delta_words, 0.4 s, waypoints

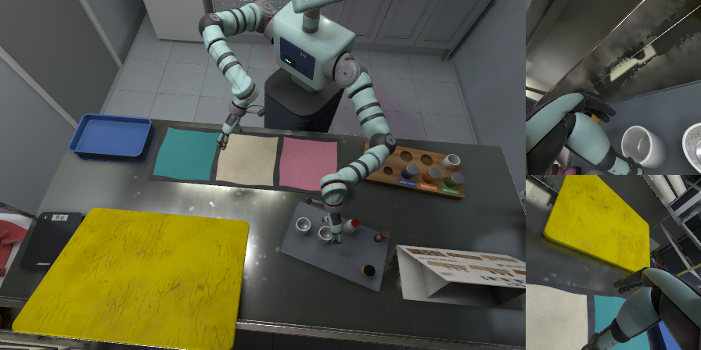R -105 861 573, 0 100 0, -68 0 -73, 81, tips 13 -10 103, 18 89 104, 3 90 105. L 252 955 244, 0 100 0, -31 0 95, 73, tips 13 3 104, 18 -82 105, 3 -82 105. Base. Camera 1055, 1 90 44, 100 -1 0

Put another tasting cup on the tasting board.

R right 0 tipaway 0 L down 52 open 1t500500500i500500500m500500500 B500500500
